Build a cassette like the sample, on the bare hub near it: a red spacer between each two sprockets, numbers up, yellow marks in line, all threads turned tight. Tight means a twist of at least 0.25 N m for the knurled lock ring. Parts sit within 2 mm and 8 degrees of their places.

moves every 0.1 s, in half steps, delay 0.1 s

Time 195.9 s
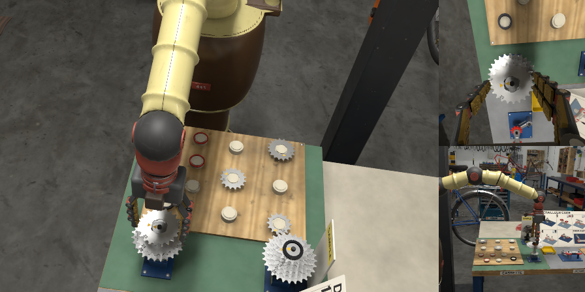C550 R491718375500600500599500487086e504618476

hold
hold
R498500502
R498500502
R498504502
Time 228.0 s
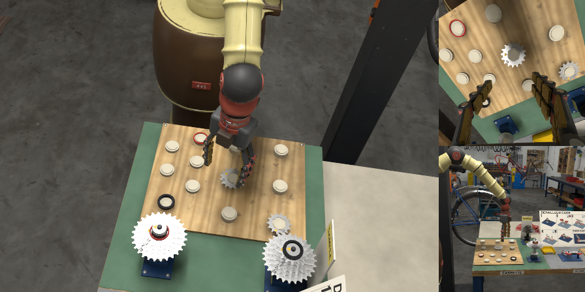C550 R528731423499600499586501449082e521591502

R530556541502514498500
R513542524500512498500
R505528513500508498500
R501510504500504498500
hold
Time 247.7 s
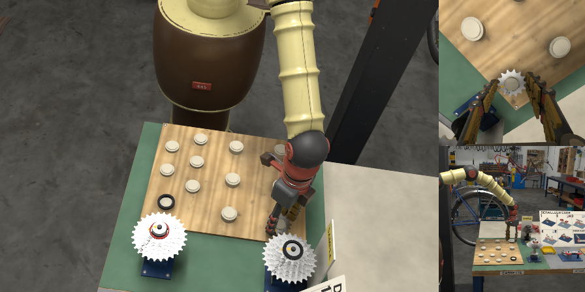C550 R561749399500600500567500574059e540617482

R463438490498512500500
R436422481500522500500
R412416472500534498500
R401420469500544500500
R397428468500550500500
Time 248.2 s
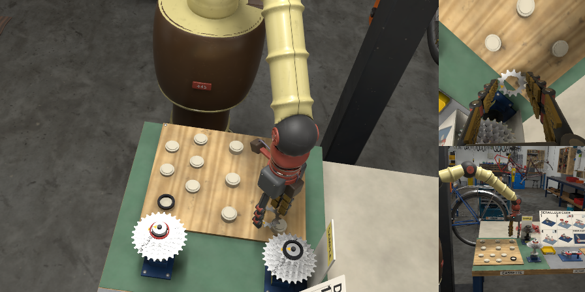C550 R550734395500600500577500563058e532610484

R397432468500550502500
R393438469502550502500
R390440465500550500500
R386448466500550500500
R384452464500548500500
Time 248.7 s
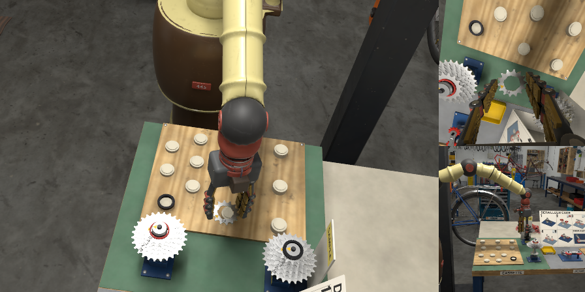C550 R522717385501600500597499523058e519607483

R386468466500548502500
R395482468498548502500
R417508475498544502500
R439524483498536500500
R468530493500526500500
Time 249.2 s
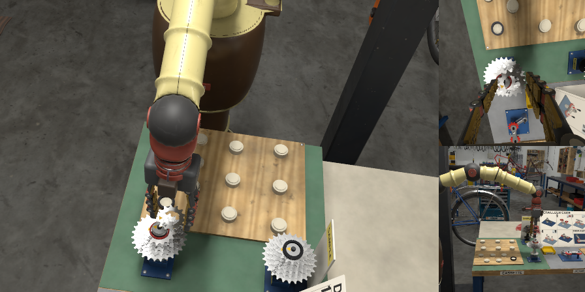C550 R495711376500600500598500479058e506614478

R489520498500518500500
R498508502498510502500
hold
hold
hold
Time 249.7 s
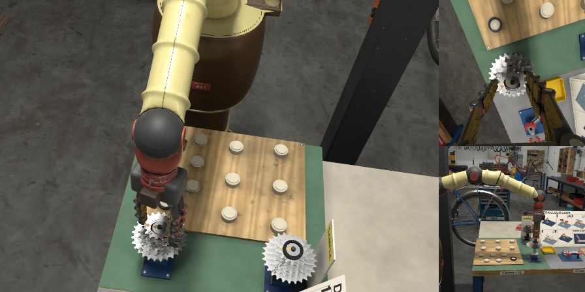C550 R491717375500600500594500465058e504617476

R500498502
hold
R501498504
R501498504
hold
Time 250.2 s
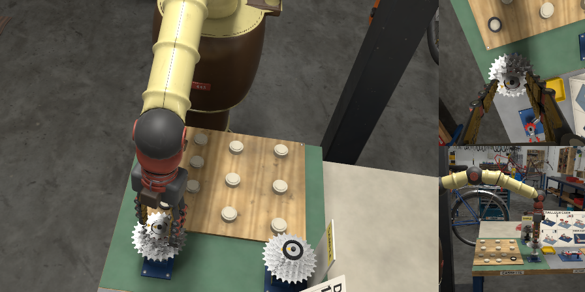C550 R491717375500600500594500465058e504618476

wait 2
R501498504
R499500504
R499502504
R499504504
R499506504
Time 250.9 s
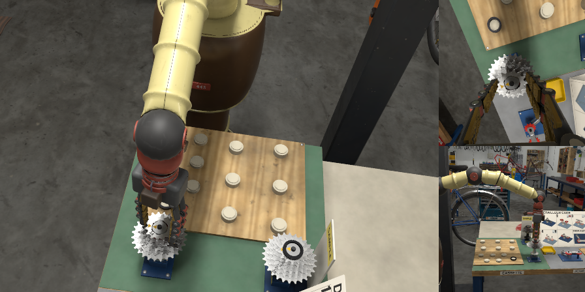C550 R491718375500600500594500465058e504618476

R498506502
R498506502
R498508502
R499506504
hold
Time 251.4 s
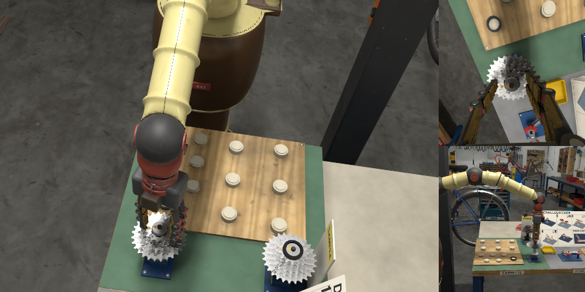C550 R491720375500600500594500465058e504619475

hold
R499500504500500500510
R499498504
Re498510484
hold
hold
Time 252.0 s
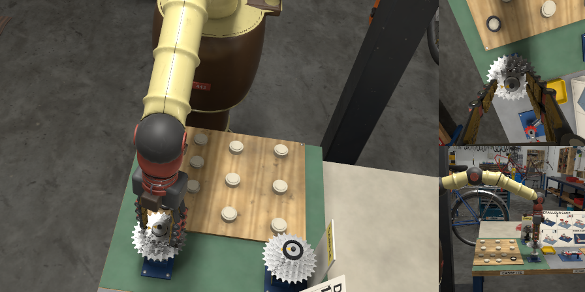C550 R491721375500600500594500465063e504618475

hold
hold
hold
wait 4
R499494504
hold
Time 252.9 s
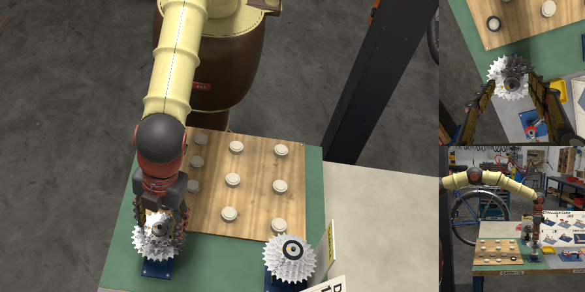C550 R491721375500600500594500465068e504618475

hold
hold
R498490502
R498482502
R499468504
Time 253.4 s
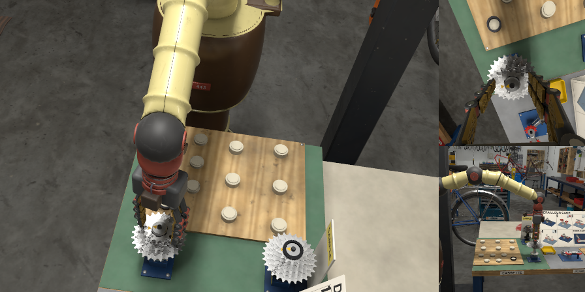C550 R491719375500600500594500465068e504618476

R498458509500498500489
R498454521500486500500
R500456537500472500500
R500460557500456500500
R502466573502442500500
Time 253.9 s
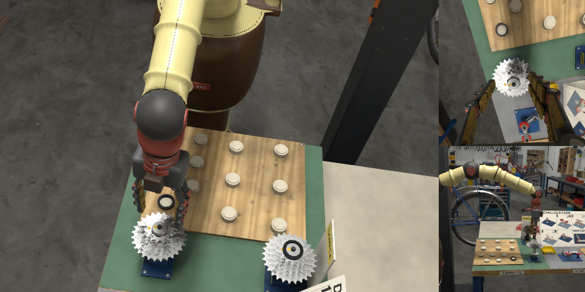C550 R491710380500600499598500479068e504610480

R502482582502434500500
R502500582502434500500
R500520576502434500500
R501536569500434500500
R501552559500434500500
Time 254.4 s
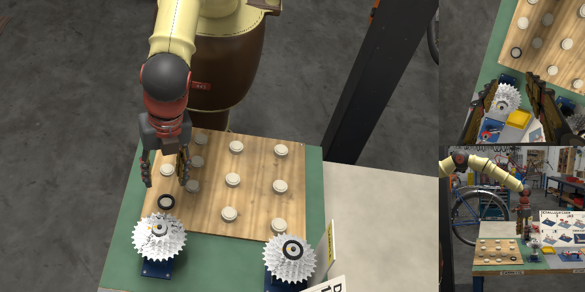C550 R492710400500600500593500537057e505595494

R501562549500434502500
R500570537502434502500
R500572529502434500500
R500570520500434500500
R499562515498434500500
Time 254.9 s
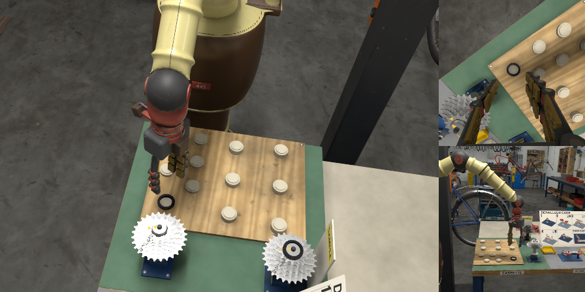C550 R492728410500600501555499583057e505596495

R500552510498434500500
R500546508500436500500
R499536504500442500500
R499528504500452500500
R498516502498464500500
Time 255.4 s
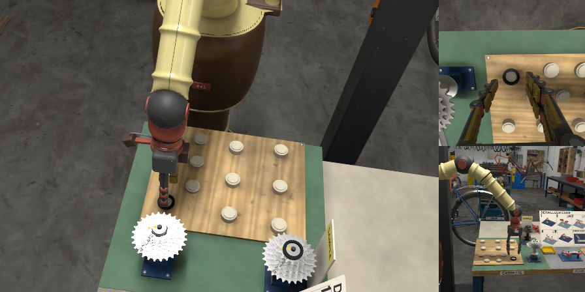C550 R492741411500600500502500600057e504602491

R499510504498476500500
R500502502500488500500
R500498502500496500500
hold
hold
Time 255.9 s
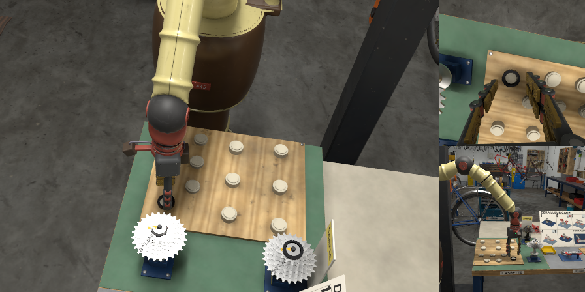C550 R492743412500600500487500599057e504604490

R498506500
R498516500
R498524500
R498522500500500500477
R498516502
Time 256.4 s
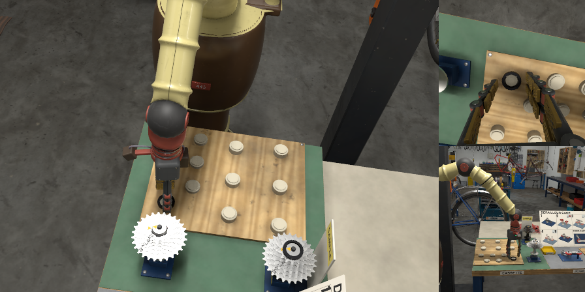C550 R492747411500600500487500599057e504606488

R498510502
hold
hold
Re500500490
hold
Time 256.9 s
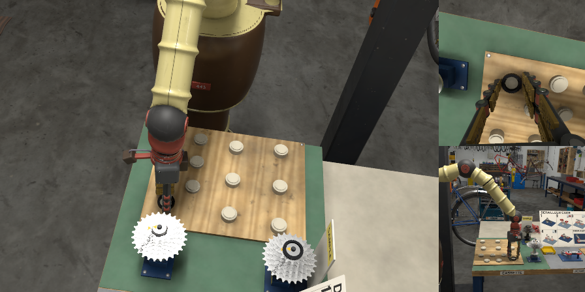C550 R492750411500600500487500599042e503608487

hold
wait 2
R501498504500500500504
hold
hold
R498496502
